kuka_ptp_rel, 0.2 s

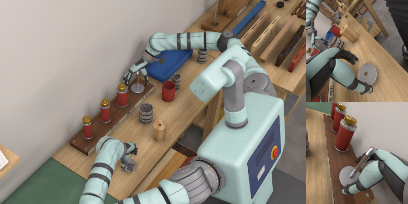R joints 81 65 -68 78 136 -60 -6, 622 -200 48, -23 24 -94, 70 71 1, 71, tips 13 -1 105, 18 80 106, 3 86 106. L joints 59 72 -49 128 105 -63 -1, 419 131 35, 1 -1 -100, -13 99 -1, 69, tips 12 1 104, 18 -80 106, 3 -80 106. Torso joints 131. Base. Camera -167 884 1350, 38 -58 -72, -82 -57 3

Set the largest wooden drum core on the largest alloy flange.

R: PTP_REL {A1 3.18, A2 2.13, A3 0.38, A4 3.30, A5 0.60, A6 -3.18, A7 3.91}
R: GRIP(69.0)
R: SET_thumb({thumb_x -0.2, thumb_y 1.9, thumb_z 0.0})
R: SET_middle({middle_x 0.1, middle_y -1.9, middle_z -0.1})
